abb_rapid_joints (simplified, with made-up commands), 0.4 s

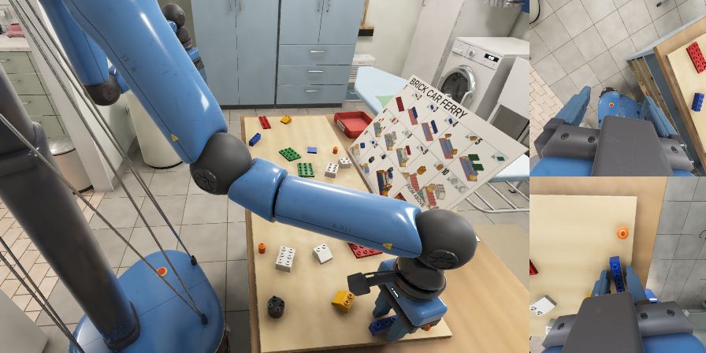R joints 58 26 67 0 -93 -40, 349 -647 31, 0 0 -100, -31 -95 0, 31. L joints 15 -3 129 0 -114 5, 412 304 160, 21 6 -98, 34 -94 2, 94. Torso joints 781. Base. Camera 27 -714 531, 46 65 -61, 82 -57 2
T_ROB_R: MoveAbsJ [58.1,25.7,67.4,-0.1,-93.4,-40.1], v10, fine, tool0;
T_ROB_R: g_MoveTo 31.3;
T_ROB_L: MoveAbsJ [14.9,-3.0,129.1,0.0,-113.9,5.4], v10, fine, tool0;
T_ROB_L: g_MoveTo 94.0;
Set_torso [780.5];
Set_base [0.0,0.0,0.0];

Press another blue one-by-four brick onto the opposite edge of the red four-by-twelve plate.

T_ROB_R: MoveAbsJ [58.2,25.4,67.9,0.1,-93.1,-40.1], v10, fine, tool0;
T_ROB_R: g_MoveTo 0.3;
